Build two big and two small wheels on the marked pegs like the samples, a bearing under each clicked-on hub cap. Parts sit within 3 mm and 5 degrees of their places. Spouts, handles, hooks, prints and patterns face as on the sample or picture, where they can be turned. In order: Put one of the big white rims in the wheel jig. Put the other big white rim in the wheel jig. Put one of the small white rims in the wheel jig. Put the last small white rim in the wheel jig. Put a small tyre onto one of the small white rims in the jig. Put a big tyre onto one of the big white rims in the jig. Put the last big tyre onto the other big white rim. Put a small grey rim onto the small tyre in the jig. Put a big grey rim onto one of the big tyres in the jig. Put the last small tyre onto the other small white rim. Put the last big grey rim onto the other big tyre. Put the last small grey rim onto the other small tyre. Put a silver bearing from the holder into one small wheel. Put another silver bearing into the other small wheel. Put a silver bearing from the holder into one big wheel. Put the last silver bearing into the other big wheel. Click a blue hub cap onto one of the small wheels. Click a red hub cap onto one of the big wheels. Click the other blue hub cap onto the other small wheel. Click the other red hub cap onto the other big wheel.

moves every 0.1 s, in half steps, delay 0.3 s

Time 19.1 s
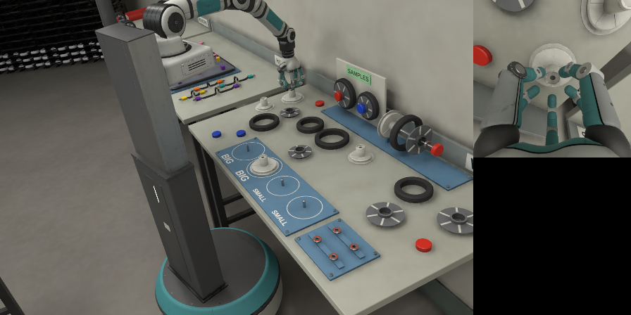C531 R530723754500600500493500600047t500469647i530490646m519526647r482525647l470490646e479594695

R500526496t500506500i495502500m497495500r503496500l505501500
R500514498t500509500i492503500m495493500r505493500l508503500
R500504498t500511500i490503500m493491500r506491500l510504500
Rt500505500i490503500m496495500r506492500l511504500
Rt500500499i495502500m499499500r503495500l505502500
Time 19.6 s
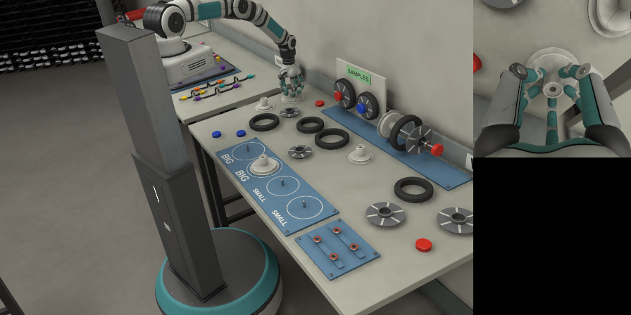C531 R530731754500600500493500600041t500472647i528491647m517523647r483523647l472491647e478603695

Rt500503498i497501498m497496498r502497498l501500499
Rt500511495i488504493m491487493r508490493l510503494
Rt500518492i478507487m486480487r514482487l520506488
R498496498t500522489i473509483m483475482r518477482l526509483
R498488496t500521489m483476482
R496476492t500520489i474508483l525508484
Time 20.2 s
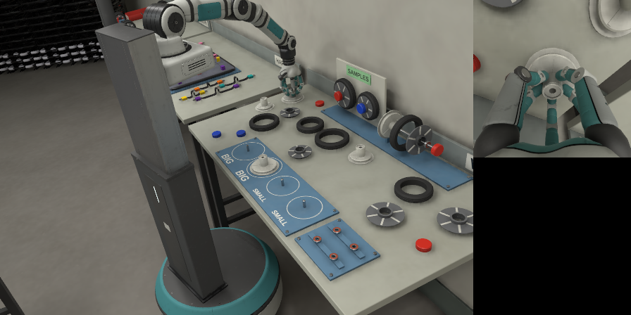C531 R530732754500600500493500600030t500478647i522493647m514519648r486518647l479493647e478604695

R489464478l524507484
R483456463i474507483
R472456443
R464464425
R455472413500498502500
